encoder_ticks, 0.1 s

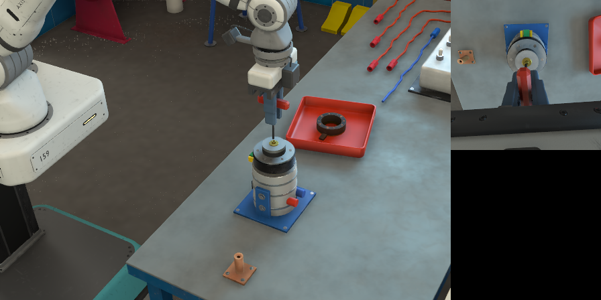R joints -9 36 75 0 69 7, 676 96 227, -1 0 -100, -4 100 0, 13. Torso joints 376. Camera 1184 -835 971, -44 66 -61, 86 51 -6
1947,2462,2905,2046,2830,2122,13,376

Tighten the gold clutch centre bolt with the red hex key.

1945,2462,2907,2043,2827,1767,0,376
